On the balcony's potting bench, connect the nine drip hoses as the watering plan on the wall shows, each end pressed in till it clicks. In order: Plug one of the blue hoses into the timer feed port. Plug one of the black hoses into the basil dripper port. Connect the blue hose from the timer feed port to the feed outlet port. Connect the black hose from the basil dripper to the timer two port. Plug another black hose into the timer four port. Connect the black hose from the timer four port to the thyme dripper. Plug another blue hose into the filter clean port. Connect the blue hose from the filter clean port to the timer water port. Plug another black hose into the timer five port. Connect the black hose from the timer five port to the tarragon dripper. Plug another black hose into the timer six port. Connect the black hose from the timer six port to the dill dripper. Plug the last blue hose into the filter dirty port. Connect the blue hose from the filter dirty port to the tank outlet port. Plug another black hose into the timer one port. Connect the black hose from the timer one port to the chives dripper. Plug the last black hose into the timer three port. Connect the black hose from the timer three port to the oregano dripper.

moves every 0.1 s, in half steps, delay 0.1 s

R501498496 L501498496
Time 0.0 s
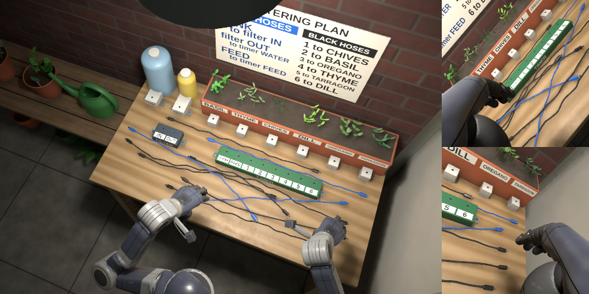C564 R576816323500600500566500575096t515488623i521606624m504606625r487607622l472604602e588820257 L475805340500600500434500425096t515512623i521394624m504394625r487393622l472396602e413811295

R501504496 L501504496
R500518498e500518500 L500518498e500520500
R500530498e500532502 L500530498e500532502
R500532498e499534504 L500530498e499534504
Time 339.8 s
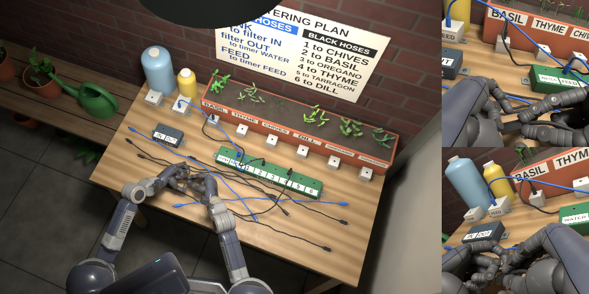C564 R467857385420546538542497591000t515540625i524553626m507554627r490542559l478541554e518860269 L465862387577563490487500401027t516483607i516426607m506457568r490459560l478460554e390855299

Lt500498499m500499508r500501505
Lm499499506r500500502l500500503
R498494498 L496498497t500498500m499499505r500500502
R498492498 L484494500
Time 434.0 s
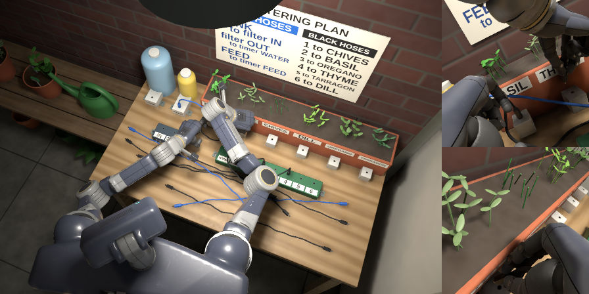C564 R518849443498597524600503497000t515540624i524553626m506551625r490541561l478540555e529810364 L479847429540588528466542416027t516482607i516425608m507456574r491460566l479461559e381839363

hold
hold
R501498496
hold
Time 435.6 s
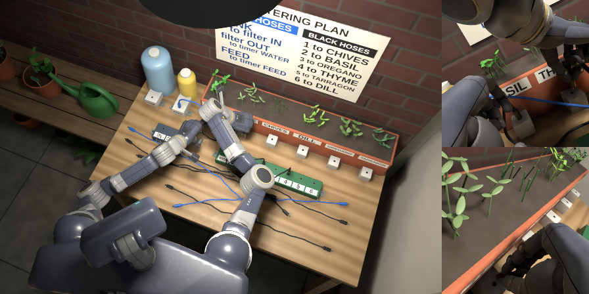C564 R518852441504599516600496496000t515541624i524552626m506551625r490541561l478540555e526810365 L480847429540587528466542416027t516482607i516425608m507456574r491460566l479461559e381840363

hold
hold
hold
hold
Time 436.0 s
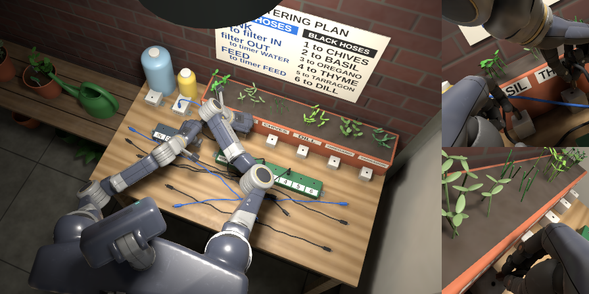C564 R518852441504599516600496496000t515541624i524552626m506551625r490541561l478540555e526810365 L480847429540587528466542416027t516482607i516425608m507456574r491460566l479461559e381840363

hold
hold
hold
hold
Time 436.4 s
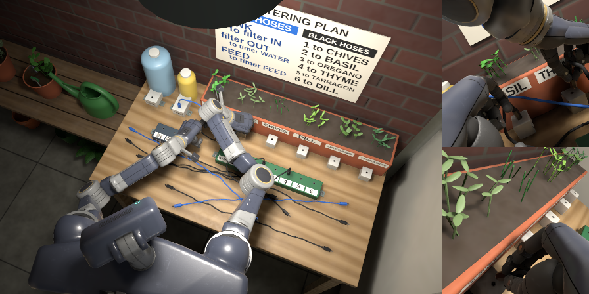C564 R518852441504599516600496496000t515541624i524552626m506551625r490541561l478540555e526810365 L480847429540587528466542416027t516482607i516425608m507456574r491460566l479461559e381840363

hold
hold
hold
hold
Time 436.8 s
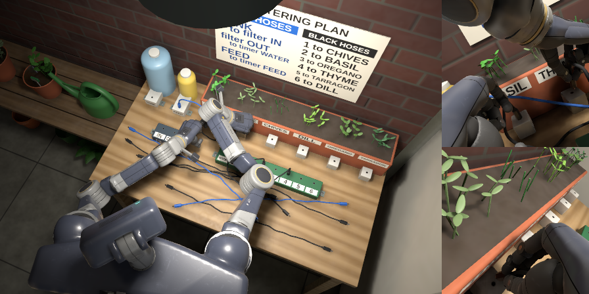C564 R518852441504599516600496496000t515541624i524552626m506551625r490541561l478540555e526810365 L480847429540587528466542416027t516482607i516425608m507456574r491460566l479461559e381840363

R490504498
R484508500
R490508502
R499508506
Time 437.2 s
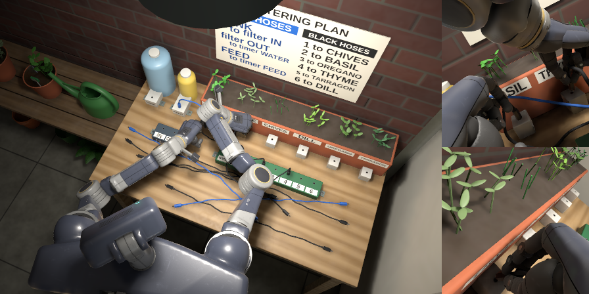C564 R516853441504599516600496496000t515541624i524552626m506551624r490541561l478540555e524810366 L480847429540587528466542416027t516482607i516425608m507456574r491460566l479461559e381840363

R507508509
R511508510
R507508507
Rt500504499r500500499
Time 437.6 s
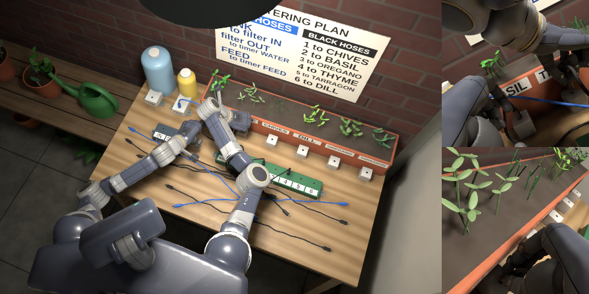C564 R517853444505599516600496496000t515541624i524552625m505547622r490541561l478540555e523809367 L479847429540587528466543416027t516482607i516425608m507456574r491460566l479461559e381839363

hold
R503508496
hold
hold
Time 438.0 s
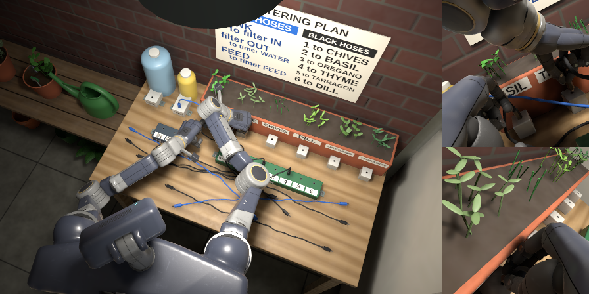C564 R517853444505599517600496496000t515541624i524552625m505547622r490541560l478540555e522809367 L480847429540587528466542416027t516482607i516425608m507456574r491460566l479461559e381839363

hold
R500500498
R500494498
R500492498
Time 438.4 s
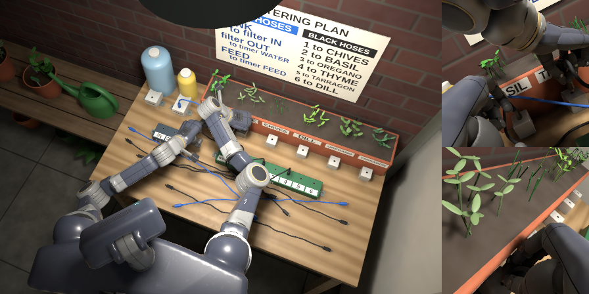C564 R517853444504599516600496496000t515542624i524552626m505547622r490541560l478540555e522809367 L480847429540587528466542416027t516482607i516425608m507456574r491460566l479461559e381839363

Ri499498499
hold
hold
hold
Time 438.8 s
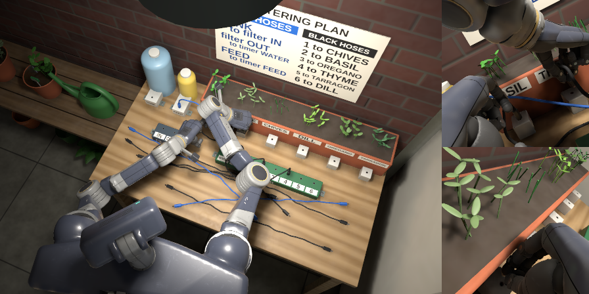C564 R517853444504599516600496496000t515543624i524552625m506550624r490541560l478540555e523809367 L480847429540587528466542416027t516482607i516425608m507456574r491460566l479461559e381839363

hold
hold
R498498498
hold
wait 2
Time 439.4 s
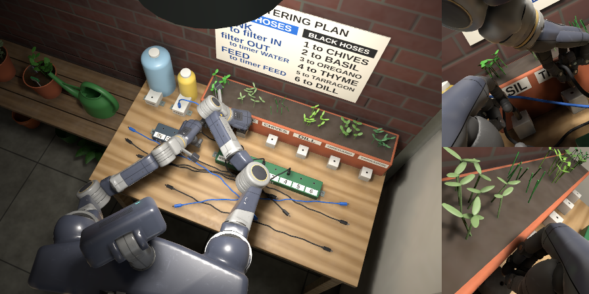C564 R517853444504599516600496496000t515543624i524552625m506550624r490541560l478540555e522809367 L480847429540587528466542416027t516482607i516425608m507456574r491460566l479461559e381840363

hold
R488502496
R479504495t500501500r500500501
R483508495
R492510497m501500501
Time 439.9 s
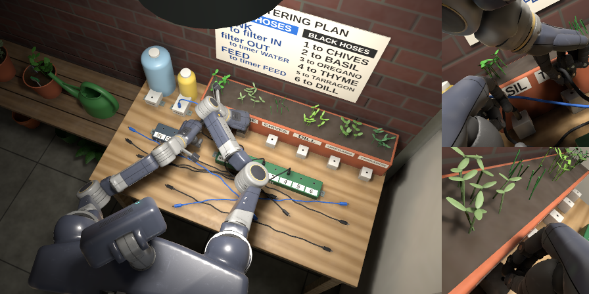C564 R514853444504599516600496496000t515543624i524552625m506550624r490541560l478540555e521809367 L480847429540587528466542416027t516482607i516425608m507456574r491460566l479461559e381840363

R505508497l501500501
R515508496
R519510497e508498499
R519510497r500500501
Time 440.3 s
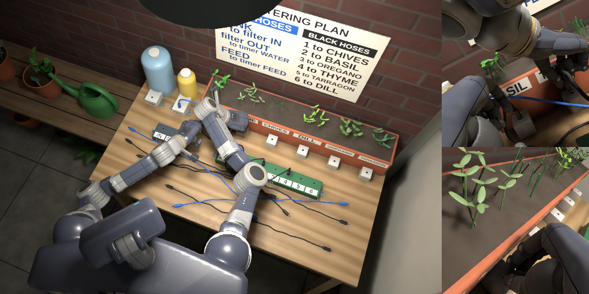C564 R514854444505598517600496496000t515542624i524551625m506548624r490541561l479540556e521810367 L479847429540587528466543416027t516482607i516425608m507456574r491460566l479461559e381839363

R515512496
hold
hold
hold
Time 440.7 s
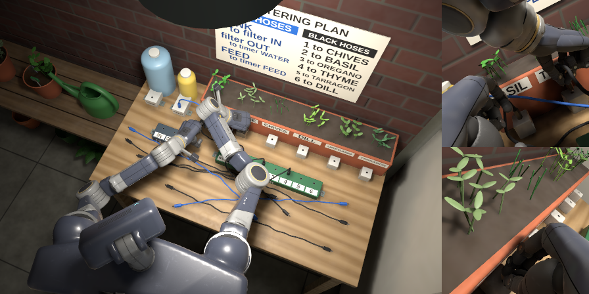C564 R516854444504598517600496497000t516541624i524549624m506546622r490541562l479540556e522809367 L479847429540587528466543416027t516482607i516425608m507456574r491460566l479461559e381839363

hold
hold
R505506497
R503502496
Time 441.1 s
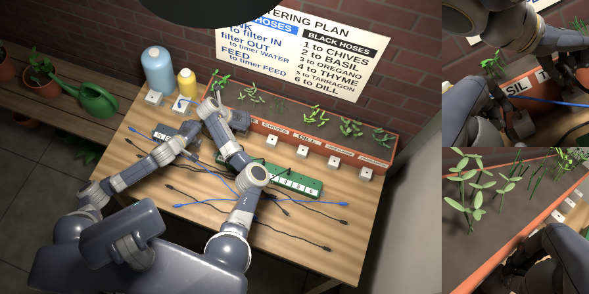C564 R516854444504598517600496497000t516541624i524549624m506546622r490541562l479540556e523809367 L479847429540587528466543416027t516482607i516425608m507456574r491460566l479461559e381839363

R500496498498500500500
R498492498
R498492498
R499494496
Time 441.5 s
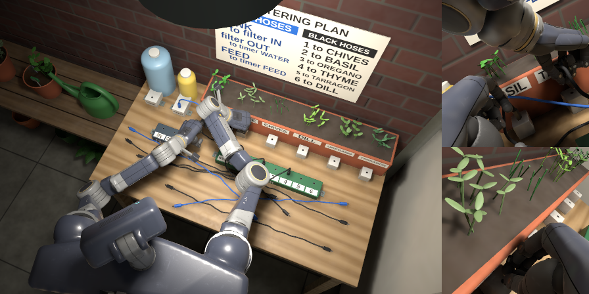C564 R516853444505599516600496497000t516543624i524552625m506548624r490541562l479540556e522809367 L480847429540587528466542416027t516482607i516425608m507456574r491460566l479461559e382840363

R499496496
hold
hold
hold
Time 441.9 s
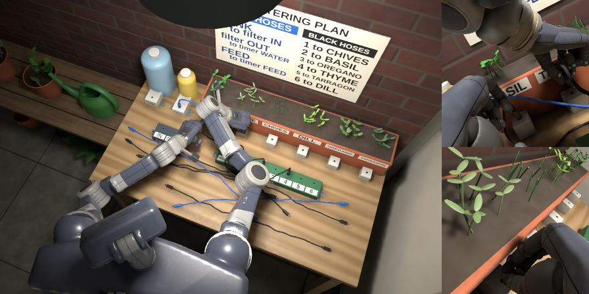C564 R516853444505599516600496497000t516542624i524553626m506549624r490541562l479540556e522809367 L480847429540587528466542416027t516482607i516425608m507456574r491460566l479461559e381840363

hold
hold
hold
hold
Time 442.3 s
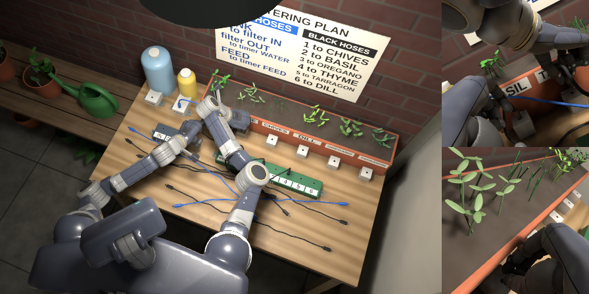C564 R516853444505599516600496497000t516542624i524553626m506549624r490541562l479540556e522809367 L480847429540587528466542416027t516482607i516425608m507456574r491460566l479461559e381840363

hold
hold
hold
hold
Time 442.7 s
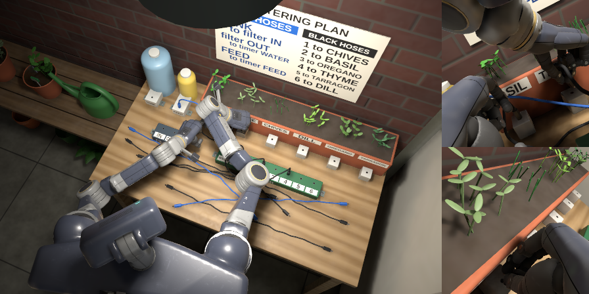C564 R516853444505599516600496497000t516542624i524553626m506549624r490541562l479540556e522809367 L480847429540587528466542416027t516482607i516425608m507456574r491460566l479461559e381840363

hold
hold
hold
hold
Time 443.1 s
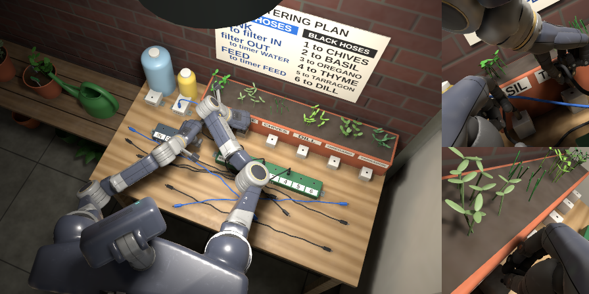C564 R516853444505599516600496497000t516542624i524553626m506549624r490541562l479540556e522809367 L480847429540587528466542416027t516482607i516425608m507456574r491460566l479461559e381840363

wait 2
R495502509
R489504519
R489506517
R496510516
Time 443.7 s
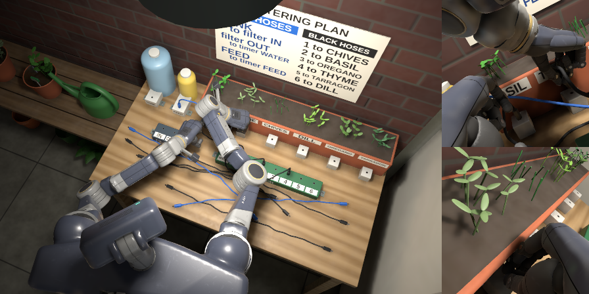C564 R515853445505599515600496496000t516542624i524553626m506549624r490541562l479540556e519808368 L480847429540587528466543416027t516482607i516425608m507456574r491460566l479461559e381840363

R503510509
R510506502
R513506494
R516504488
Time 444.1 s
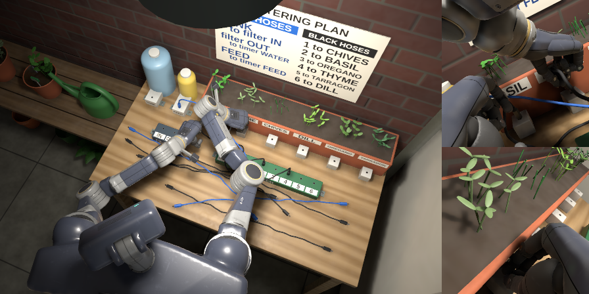C564 R514854446505598517600496496000t516542624i524552625m506548624r490541562l479540556e519808368 L479847429540587528466543416027t516482607i516425608m507456574r491460566l479461559e382839363

R519504485
R517504482
hold
hold
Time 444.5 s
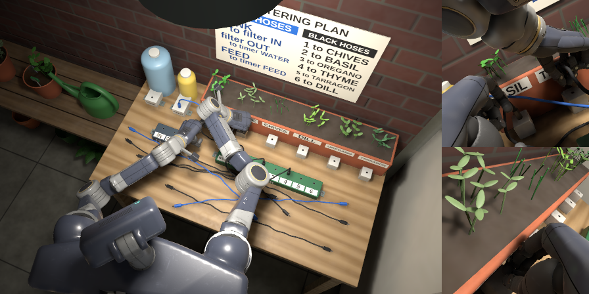C564 R517855444505599516600496497000t516542624i524552625m506549624r490541562l479540556e523810367 L480847430540587528466542416027t516482607i516425608m507456574r491460566l479461559e381840363

hold
hold
hold
hold
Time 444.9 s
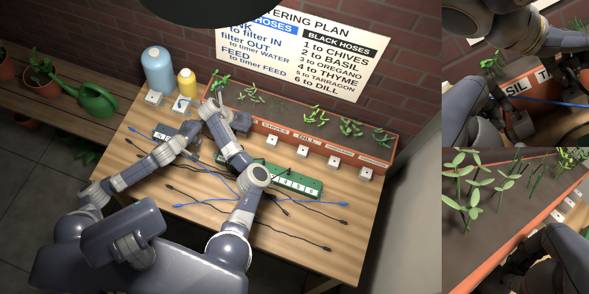C564 R517855443505599516600496497000t516542624i524553626m506549624r490541562l479540556e523810366 L480847429540587528466542416027t516482607i516425608m507456574r491460566l479461559e381840363

R500492498
R500486498
hold
hold
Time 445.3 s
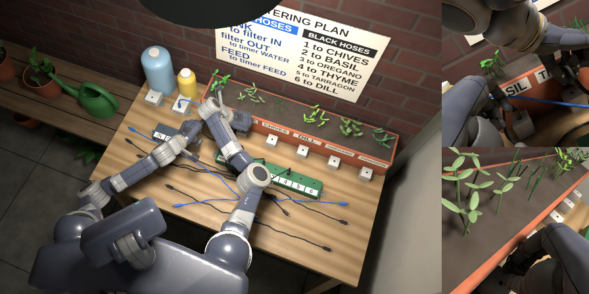C564 R517854443505599516600496497000t516542624i524553626m506549624r490541562l479540556e523810366 L480847429540587528466542416027t516482607i516425608m507456574r491460566l479461559e381840363

R500498498
hold
R498498498
R488498502
R477498507
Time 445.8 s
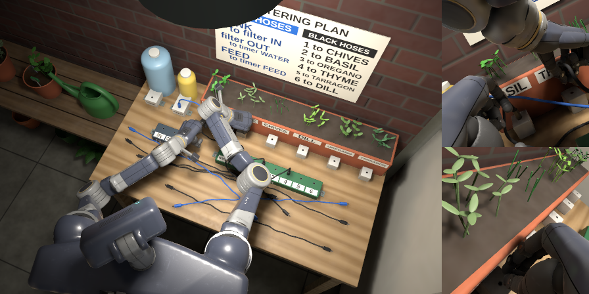C564 R517853443505599516600496497000t516542624i524553626m506549624r490541562l479540556e523810366 L480847429540587528466542416027t516482607i516425608m507456574r491460566l479461559e381840363

R472500508
R477502505
R490506500
R503506496
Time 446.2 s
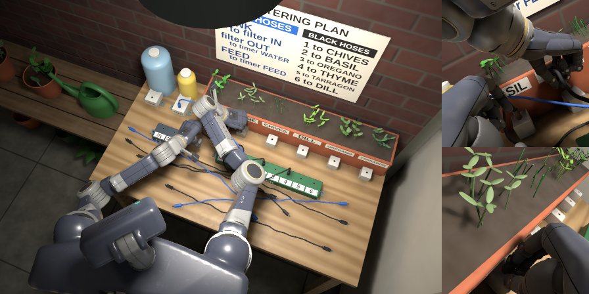C564 R512854445505599516600496497000t516542624i524553626m506549624r490541562l479540556e518809368 L480847429540587528466542416027t516482607i516425608m507456574r491460566l479461559e381840363

R513502494
R518498491
R518498491e517496496
R517498493
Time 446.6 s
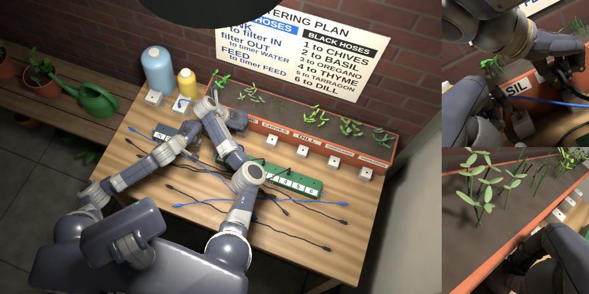C564 R514854444505599516600496497000t516542624i524552625m506549624r490541562l479540556e521809367 L480847429540587528466542416027t516482607i516425608m507456574r491460566l479461559e381839363

R517498493
R515500492
hold
hold
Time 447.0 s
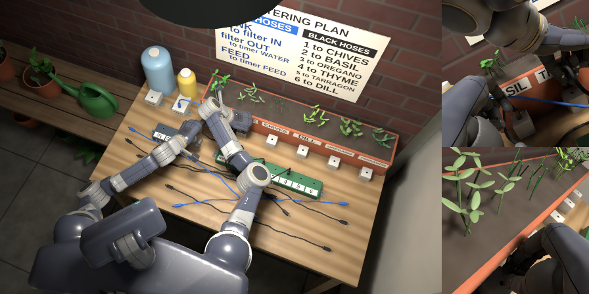C564 R518854443505599516600496497000t516542624i524553625m506549624r490541562l479540556e524809366 L480847429540587528466542416027t516482607i516425608m507456574r491460566l479461559e381839363

hold
R500490498
R500484498
hold
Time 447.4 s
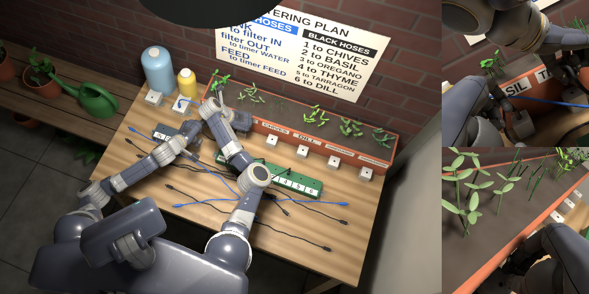C564 R518854444505599516600496497000t516542624i524553625m506549624r490541562l479540556e524809366 L480847429540587528466542416027t516482607i516425608m507456574r491460566l479461559e381839363

hold
hold
R500498498
hold
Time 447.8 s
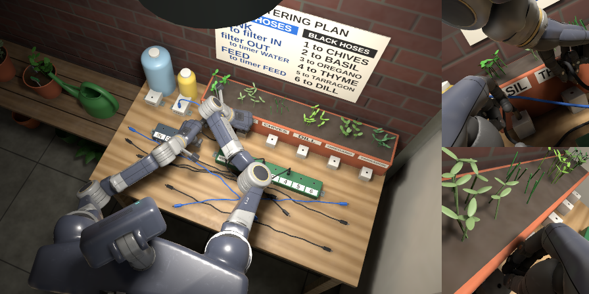C564 R518853444505599516600496497000t516542624i524553625m506549624r490541562l479540556e524809367 L480847429540587528466542416027t516482607i516425608m507456574r491460566l479461559e381839363

R493498493t499503499i499496499m500499500
R481498489r500500499
R476496488l500500499
R474496486t499504499
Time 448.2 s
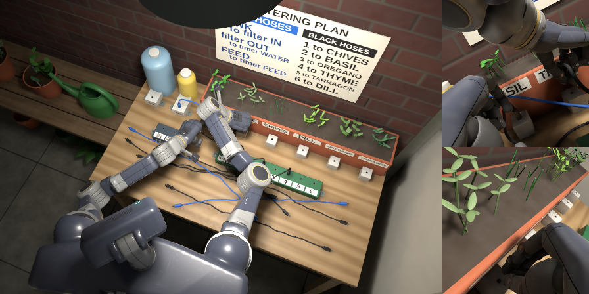C564 R516852442504599516600496497000t516542624i524552626m506548624r490541562l479540556e524809366 L480847429540587528466542416027t516482607i516425608m507456574r491460566l479461559e381839363

R481498489
R491498495
hold
hold
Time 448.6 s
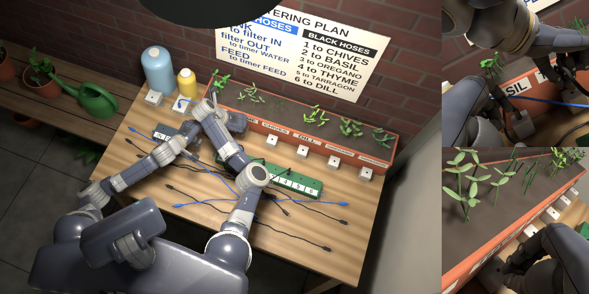C564 R512852441505599516600496497000t516542624i524552626m506548625r491541561l479540555e522810367 L480847429540587528466542416027t516482607i516425608m507456574r491460566l479461559e381839363

R500500498
R500502502
R497506508
R496506512
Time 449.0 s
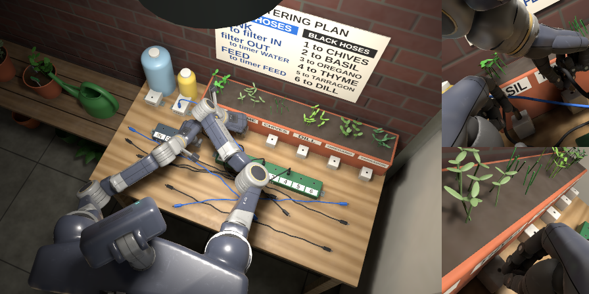C564 R512853442505599516600496497000t516542624i524552626m506548625r491541561l479540555e522810367 L480847429540587528466542416027t516482607i516425608m507456574r491460566l479461559e381839363

R496504512
R497502506
hold
hold
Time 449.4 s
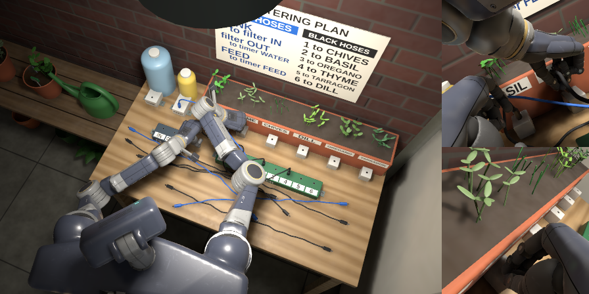C564 R511854444505599516600496496000t516542624i524552626m506548625r491541561l479540555e519809368 L480847429540587528466542416027t516482607i516425608m507456574r491460566l479461559e381839363

L479502507
L459506516
L455508517
L461508514e473496494
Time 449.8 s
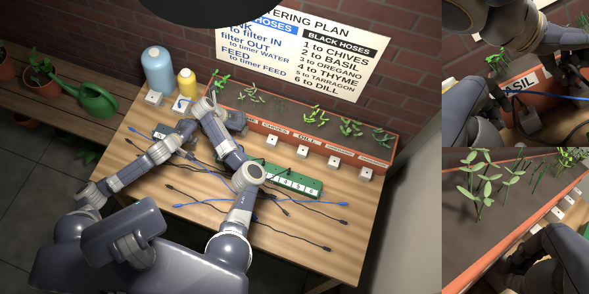C564 R512854444505599516600496497000t516542624i524552626m506548625r491541561l479540555e519809368 L474848432540587528466542416027t516482607i516425608m507456574r491460566l479461559e379840362

L477504507
hold
hold
hold
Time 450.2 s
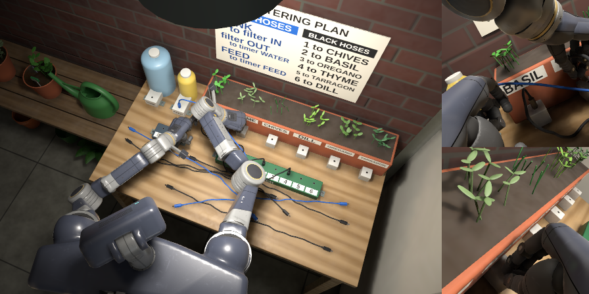C564 R511854444505599516600496497000t516542624i524552626m506548625r491541561l479540555e519809368 L470849433540587528466542416027t516482607i516425608m507456574r491460566l479461559e375840360

R503498496
R505498497
R505502497
R505504497
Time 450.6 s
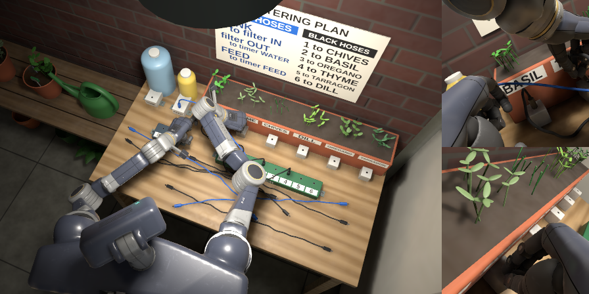C564 R512854444505599516600496497000t516542624i524552626m506548625r491541561l479540555e519809368 L470849433540587528466542416027t516482607i516425608m507456574r491460566l479461559e375840360

R503504496
hold
hold
hold
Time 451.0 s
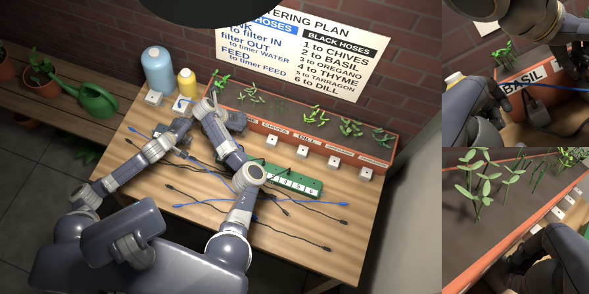C564 R512855444505599516600496497000t516542624i524552626m506549625r491541561l479540555e520810367 L470849433540587528466542416027t516482607i516425608m507456574r491460566l479461559e375840360

hold
hold
hold
hold
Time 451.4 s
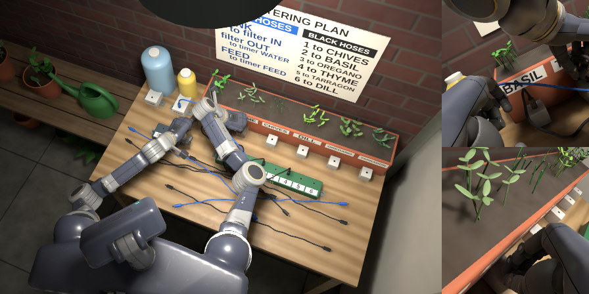C564 R512855444505599516600496497000t516542624i524552626m506549625r491541561l479540555e520810367 L470849433540587528466542416027t516482607i516425608m507456574r491460566l479461559e375840360

hold
hold
hold
hold
hold
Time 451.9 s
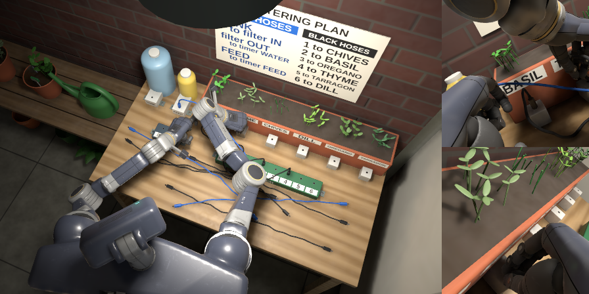C564 R512855444505599516600496497000t516542624i524552626m506549625r491541561l479540555e520810367 L470849433540587528466542416027t516482607i516425608m507456574r491460566l479461559e375840360

hold
hold
hold
hold
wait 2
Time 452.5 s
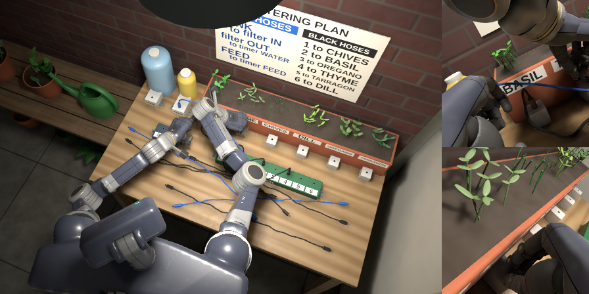C564 R512855444505599516600496497000t516542624i524552626m506549625r491541561l479540555e520810367 L470849433540587528466542416027t516482607i516425608m507456574r491460566l479461559e375840360

hold
hold
hold
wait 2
R497498495
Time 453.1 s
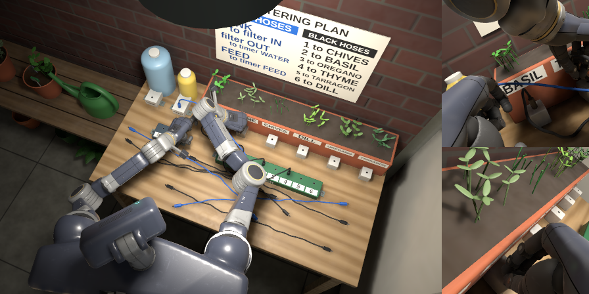C564 R512855444505599516600496497000t516542624i524552626m506549625r491541561l479540555e520810367 L470849433540587528466542416027t516482607i516425608m507456574r491460566l479461559e375840360

R495498495
R493498495
R491498493
hold
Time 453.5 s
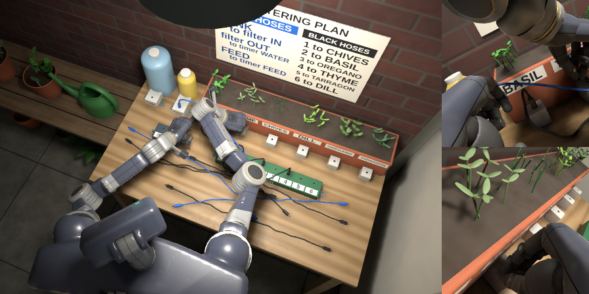C564 R511855443505599516600496497000t516542624i524552626m506549625r491541561l479540555e519810368 L470849433540587528466542416027t516482607i516425608m507456574r491460566l479461559e375840360

hold
hold
hold
hold
R502502498
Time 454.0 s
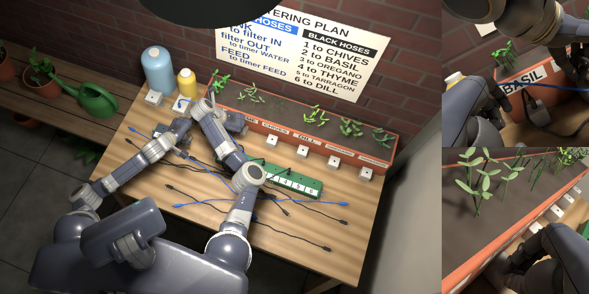C564 R511855443505599516600496497000t516542624i524552626m506549625r491541561l479540555e519810367 L470849433540587528466542416027t516482607i516425608m507456574r491460566l479461559e375840360

R504504499
R505504497
hold
hold
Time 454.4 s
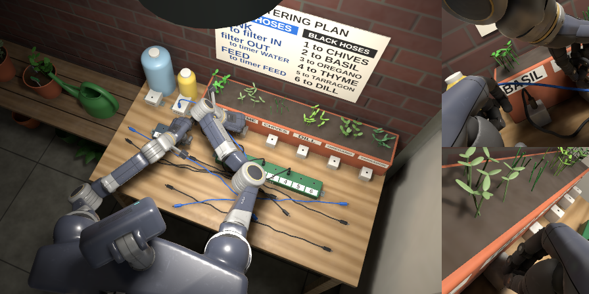C564 R511855443505599516600496497000t516542624i524551626m506548624r491541561l479540555e519810367 L470849433540587528466542416027t516482607i516425608m507456574r491460566l479461559e375840360

hold
R506502499
R510500498
R514500498
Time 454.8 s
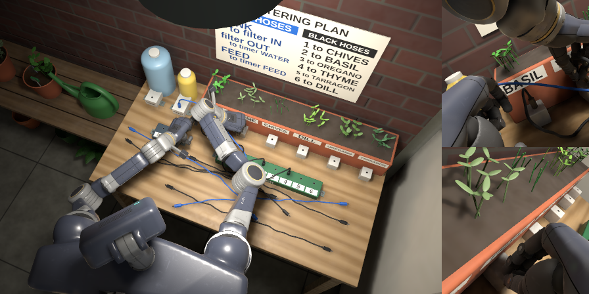C564 R511855443505599516600496497000t516542625i524551625m506548624r491541561l479540555e519810367 L470849433540587528466542416027t516482607i516425608m507456574r491460566l479461559e375840360

R514500498
R514502498
R514502498
R514504498m500502501
